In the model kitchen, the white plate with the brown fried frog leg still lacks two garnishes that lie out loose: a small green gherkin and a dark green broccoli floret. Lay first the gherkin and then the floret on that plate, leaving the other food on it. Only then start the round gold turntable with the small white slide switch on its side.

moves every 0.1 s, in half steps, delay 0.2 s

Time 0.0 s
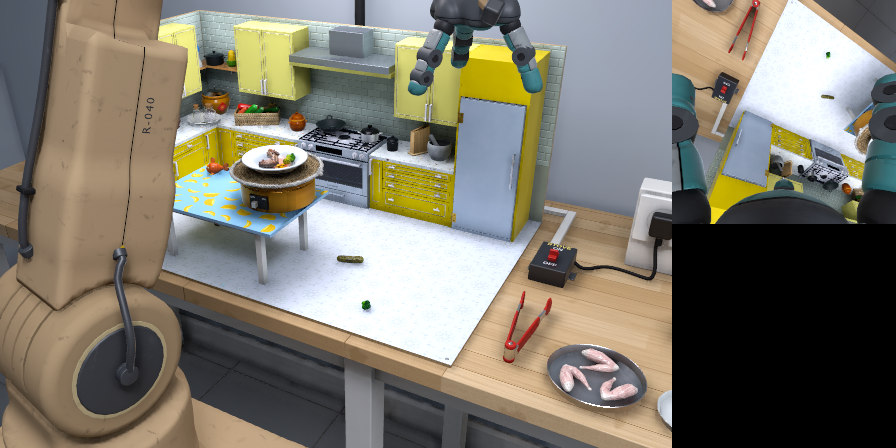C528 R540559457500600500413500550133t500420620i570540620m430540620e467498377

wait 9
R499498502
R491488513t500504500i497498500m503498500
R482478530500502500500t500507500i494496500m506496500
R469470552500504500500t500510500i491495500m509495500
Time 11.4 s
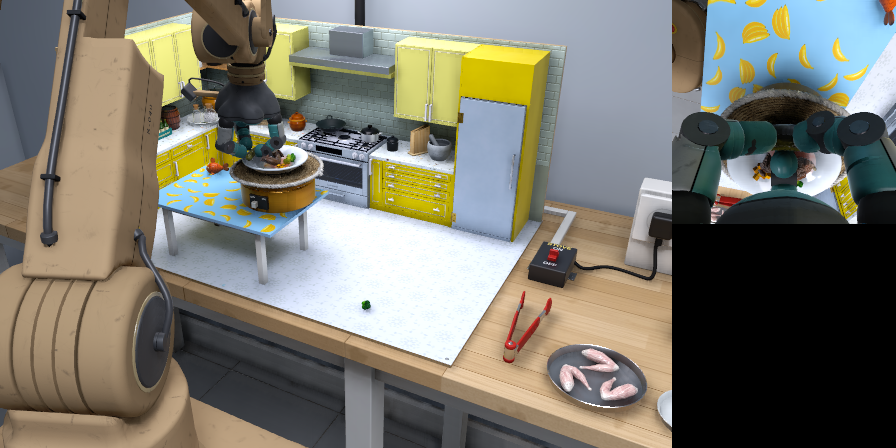C528 R460606510495600501565503576020t500481608i517510608m481511609e453512411

hold
hold
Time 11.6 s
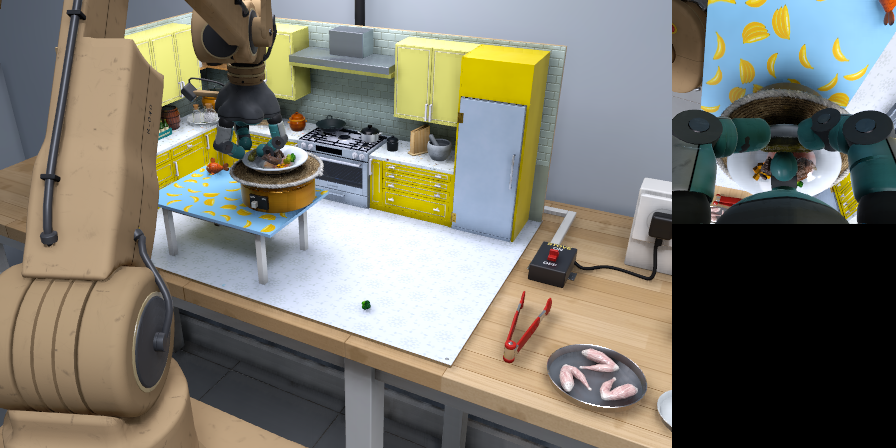C528 R460606510495600501565503576028t500477609i521512609m478512609e453512411

Rm501500500
R501496498t500498500i502501500m499501500
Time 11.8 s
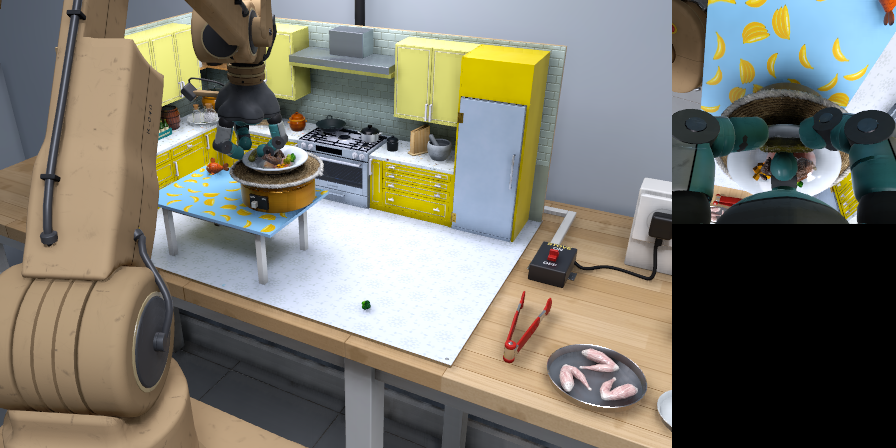C528 R460606510495600501565503576029t500476609i521512609m478512610e453512411

R507482492t500496500i504502500m496502500
R517470483
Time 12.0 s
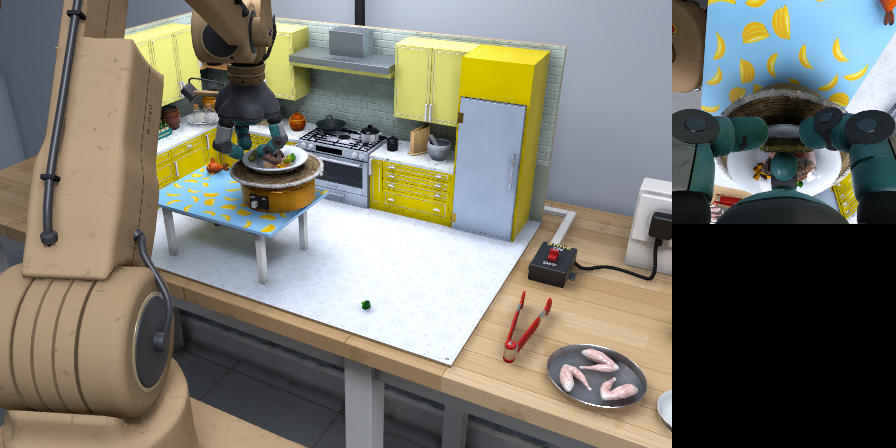C528 R460606510495600500565503576029t500475609i521512609m479512610e452512411

R541476461501496498500
R562490443501494498500m499501500
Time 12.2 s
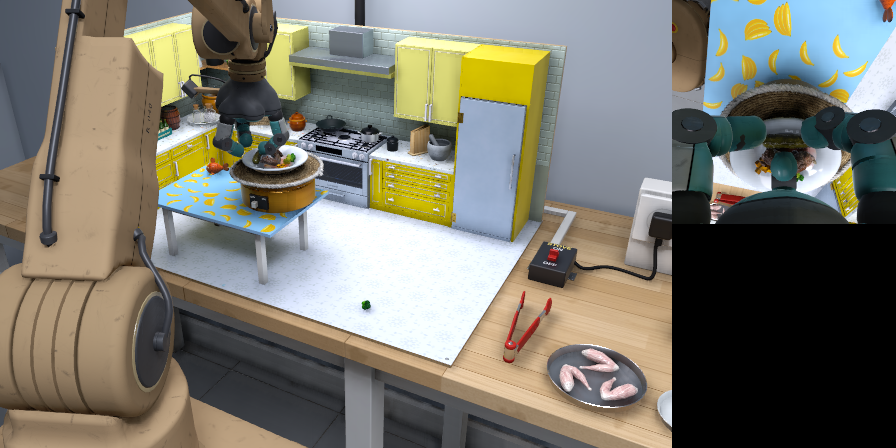C528 R461603509495600500565503576033t500473609i523513609m477513610e453512410

R573508431500494497500
R574522429500494497500
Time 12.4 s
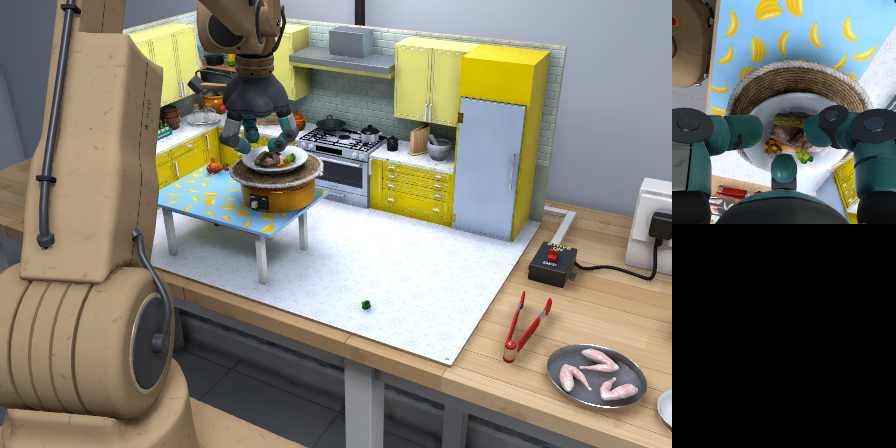C528 R466601505495600501564502577036t500472609i525514609m475514610e454509407

R574534429500494497500
R574542432498494499500
